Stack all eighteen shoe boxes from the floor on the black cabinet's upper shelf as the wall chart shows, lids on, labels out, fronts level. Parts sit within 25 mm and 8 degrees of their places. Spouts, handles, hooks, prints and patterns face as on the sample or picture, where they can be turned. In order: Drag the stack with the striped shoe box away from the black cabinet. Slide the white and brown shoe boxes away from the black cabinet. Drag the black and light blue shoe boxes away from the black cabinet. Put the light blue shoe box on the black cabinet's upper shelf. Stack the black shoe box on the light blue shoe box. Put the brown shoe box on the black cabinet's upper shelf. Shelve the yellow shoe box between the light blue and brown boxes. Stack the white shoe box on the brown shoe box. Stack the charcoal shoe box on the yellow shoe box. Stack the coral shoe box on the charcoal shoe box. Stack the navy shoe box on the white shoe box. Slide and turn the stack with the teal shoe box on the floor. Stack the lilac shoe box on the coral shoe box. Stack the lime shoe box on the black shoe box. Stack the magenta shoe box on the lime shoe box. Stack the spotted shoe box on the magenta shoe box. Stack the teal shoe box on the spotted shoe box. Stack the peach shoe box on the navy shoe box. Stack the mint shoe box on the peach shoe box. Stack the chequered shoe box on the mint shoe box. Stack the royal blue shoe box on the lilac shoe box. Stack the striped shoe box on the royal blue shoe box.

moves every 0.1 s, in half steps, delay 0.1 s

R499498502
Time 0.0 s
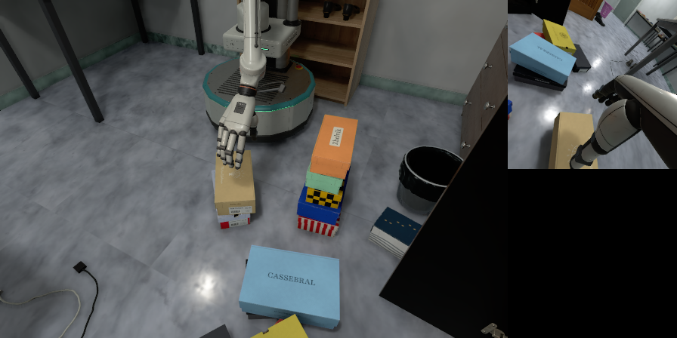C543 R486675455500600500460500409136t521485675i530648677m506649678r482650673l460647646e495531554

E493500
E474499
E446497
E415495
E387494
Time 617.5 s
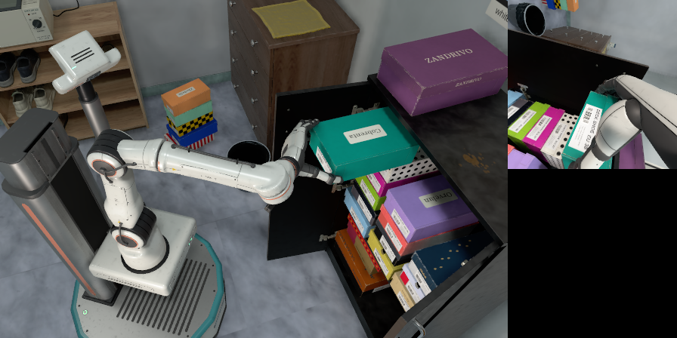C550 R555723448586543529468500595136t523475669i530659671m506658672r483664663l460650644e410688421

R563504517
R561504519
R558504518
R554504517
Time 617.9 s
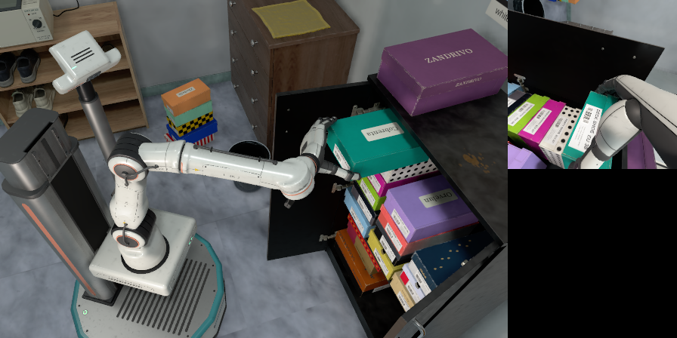C550 R569725453586542528469500595136t522475669i530659671m506658672r483664663l460650644e422690420

R550502515
R545502512
R539502511
R532502509
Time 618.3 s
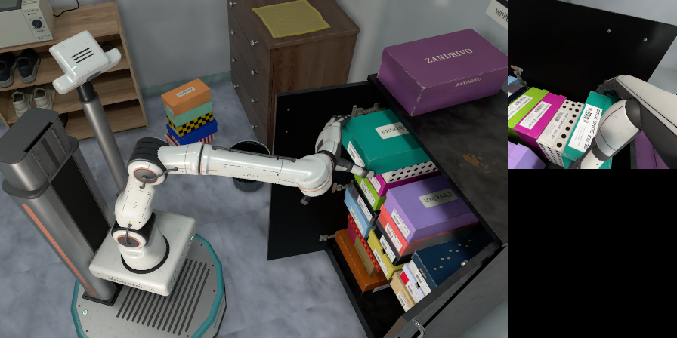C550 R580726456586542528469500595136t523475669i530659671m506658672r483664663l460650644e433693419

R525502507
R518502506
R510502502
R503500500
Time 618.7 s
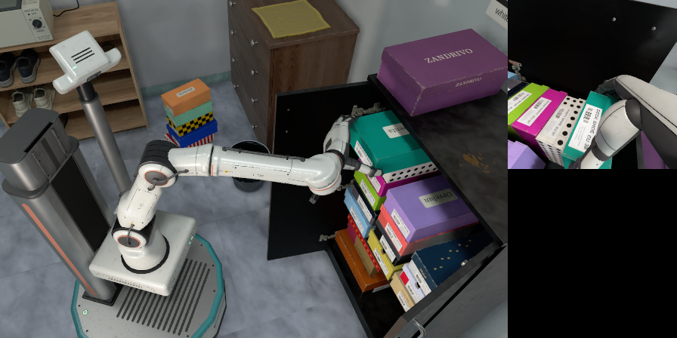C550 R585727458586542528469500595136t522475669i530659671m506658672r483664663l460650644e439695419

hold
hold
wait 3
R496494498
Rt493530506m500490501r501487505
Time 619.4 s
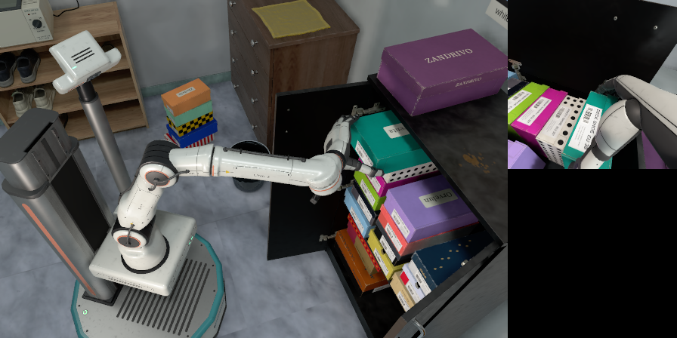C550 R586728458586542528469500595136t523475669i530659671m506658672r483664663l460650644e440696419

R496496498
hold
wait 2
R497502500
R497506500
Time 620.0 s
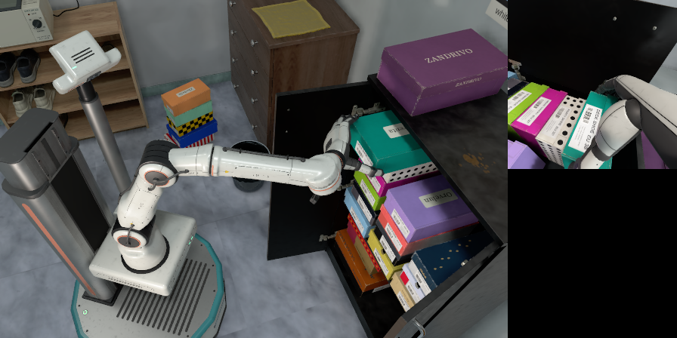C550 R585727458586542528469500595136t522474669i530659671m506658672r483664664l460650644e439695419

R499508498
R499508498
R497510497
R496508498
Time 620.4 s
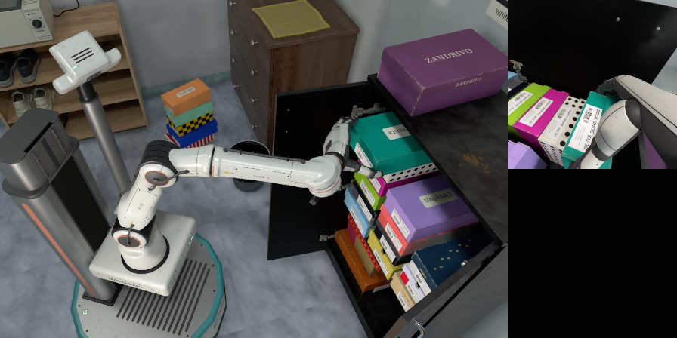C550 R585730458586542528469499595136t522474669i530659671m506658672r483664664l460650644e439696419

R497508500
R499510498
R497496500
hold
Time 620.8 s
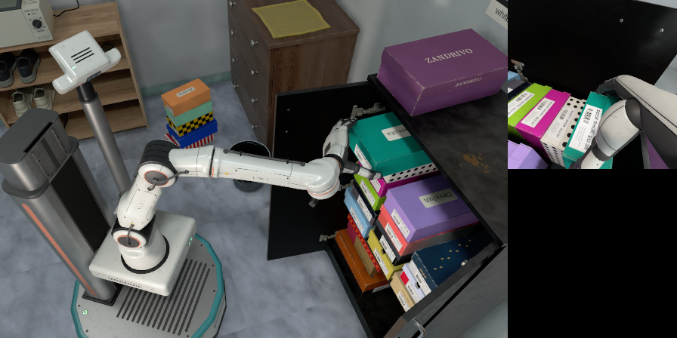C550 R585731458587541528469500595136t521474669i530659671m506658672r483664663l460650644e439695419

hold
R499498498
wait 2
R499498498500500500500t498528507i500482506m500492502r501490504l500501499
Rt497511503i500493503m500497501r500495502l500501500
Rt500500499i500501500m500501500r500501500
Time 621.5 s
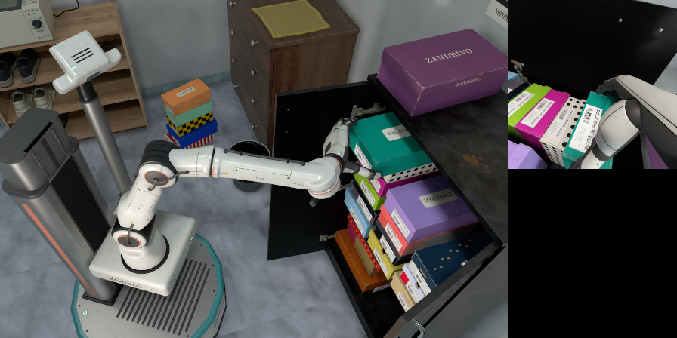C550 R585731458586541528469499595136t521474669i530659671m506658672r483664663l460649644e439696419

Rt498499499i500501499m500501499r500501499l500502498
Rt500498499i500500499m500501498r500501499l500503498
Rt501498499i500500499m500501498r500501498l500503498
Rt504497498i500504497m500504496r500503497l500505497
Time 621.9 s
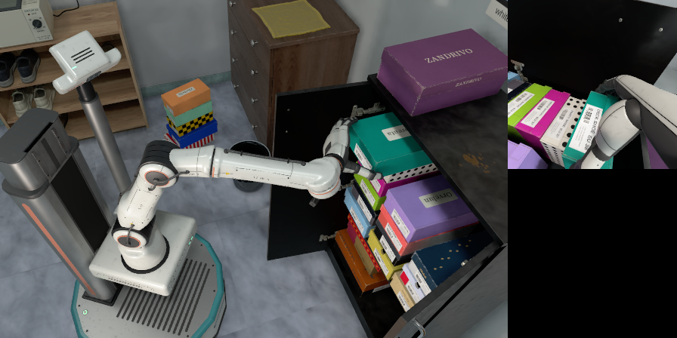C550 R585731458586541528469499595136t521471667i530662669m506661671r483667662l460651643e440696419

Rt502489494i500511491m500511491r500508493l500513490
Rt501488490i500513488m500512490r500509492l499517485
Rt497492494i500508493r500505495
Ri500502498m500503498r500501499
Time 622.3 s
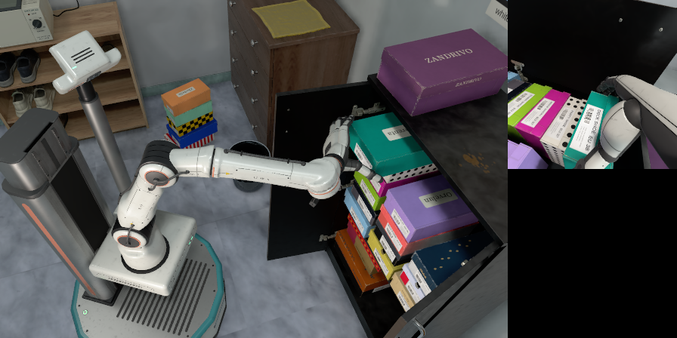C550 R585731458586541528469499595136t524459661i530672660m506671662r483675655l460665633e440696419

Rm500501500l499503497
hold
R493496498
R489496496
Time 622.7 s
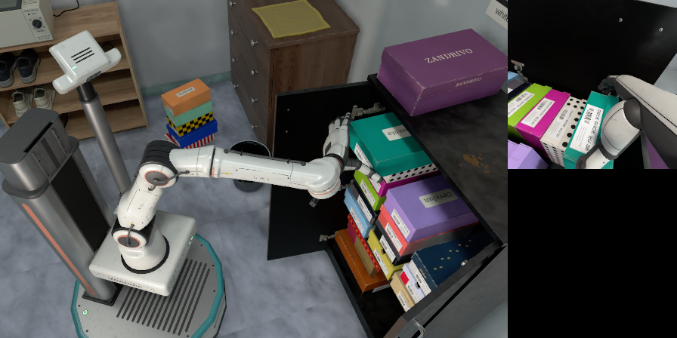C550 R585731458586541528469499595136t521458659i530674658m506675659r483676654l459671626e440696419

R478496493
R468498491
R460498487
R457498484t500500502i500498502m500498502r500498502l501497503
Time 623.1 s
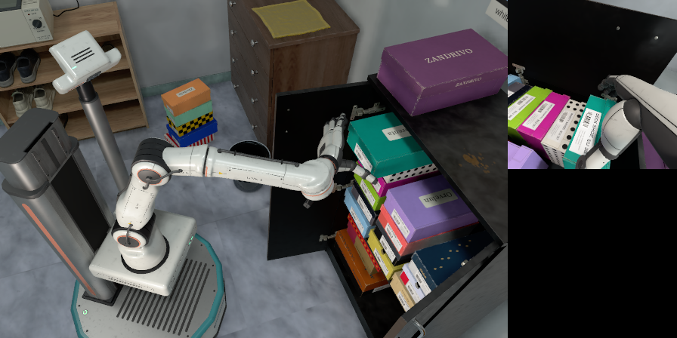C550 R580731456587541528469499595136t521458659i530674658m506675659r483676654l459671626e435694419

R463498485500498503500t500508505i500492507m500493507r500493507l502492508
R471498488500496503500t500513508i500488510m500488510r500488510l501488511
R481498490498494501500i500487510m500487510r499487510l501489510
R488498489498494501500i500487509m500487509r500487509l500488509
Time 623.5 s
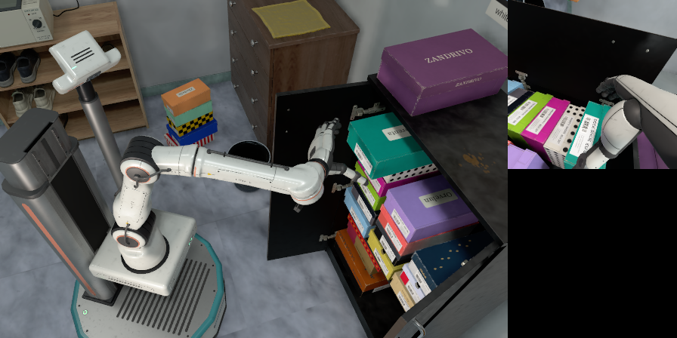C550 R573731454586542530468499595136t522468665i530665667m506665668r483666662l460661636e429692419

R492498488498494501500t500502501i500487508m500487508r500488508l500488508
R494498490500494503500t500502502i500487507m500487506r500488506l500490507
R493498492500494503500t500505503i500486504m500487502r500487503l500492505
R492498491498494501500t500510506i500488502m500488501r500488501l500491505
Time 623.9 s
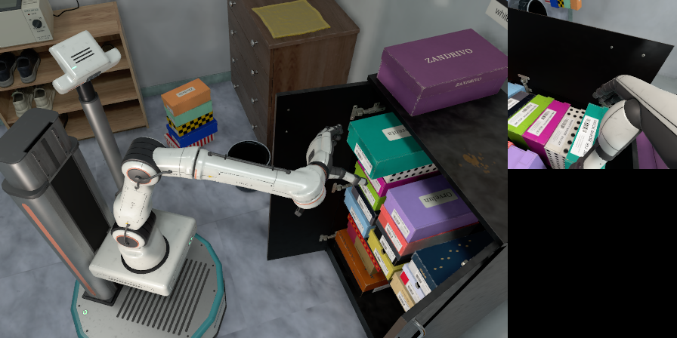C550 R571731452584543533463499593136t521473669i530648677m506648678r482650672l461644647e430692418

R492498491500496500500t500511506i500491500m500488500r500488500l500497502
R494496490500496500500t500512505i500490500m500488500r500488500l500498501
R495498491498494501500t500514503i500488500m500488500r500488500l500495502
R496498493t500512501i500488500m500488500r500488500l500491504
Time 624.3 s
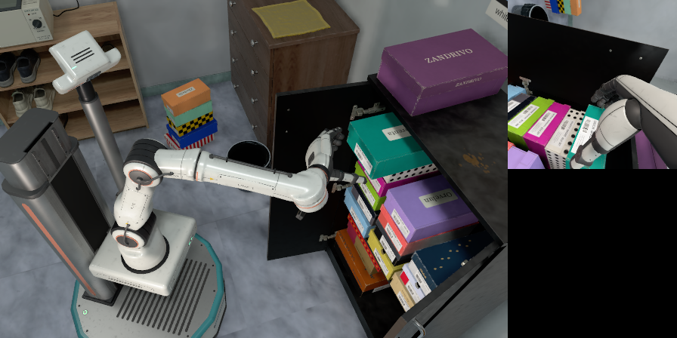C550 R570731450582544536460500592124t521486676i530633678m506632678r483633672l461638650e431692417

R499498496500498500500t500512500i500488500m500488500r500488500l500492503
R502498499500498500500t500510500i500495500m500495500r500495500l500492502
R506498500t500512500i500495500m500495500r500495500l500491501
R508498503t500511500i500496500r500496500l500493501
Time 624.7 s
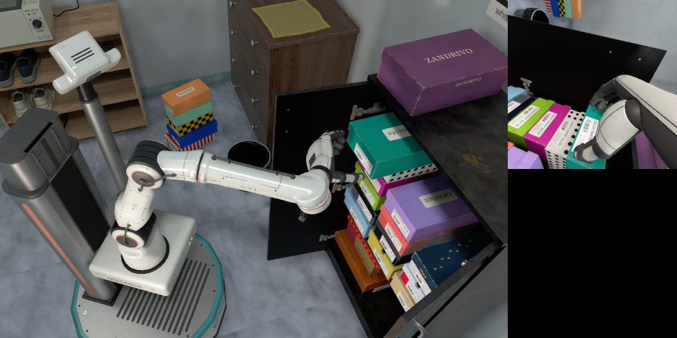C550 R571731449581544538458500591096t521502677i530620678m506620678r483621672l461626655e433693417

R508498503t500511500l500496500
R511498504t500502500i500498500m500498500
R512496505t501512500i500492500m500495500
R515498508t500502500i501500500m500499500
